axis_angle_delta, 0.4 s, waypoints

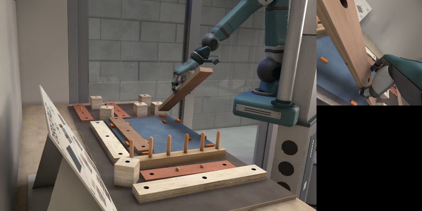R 321 308 185, 8 -5 -100, 57 82 0, 33, tips 14 13 124, 15 78 125, 6 45 63. Base. Camera -357 1334 414, 60 -77 -24, -78 -62 5

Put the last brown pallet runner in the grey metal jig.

position: -2.6 1.9 -9.1; rotation: 0.37 0.91 -0.20 3.6; gripper: 1.8; thumb: 0.2 1.7 -0.2; index: 0.2 -1.6 -0.3; middle: 0.0 0.0 0.0
base: 0.0 0.0 0.0
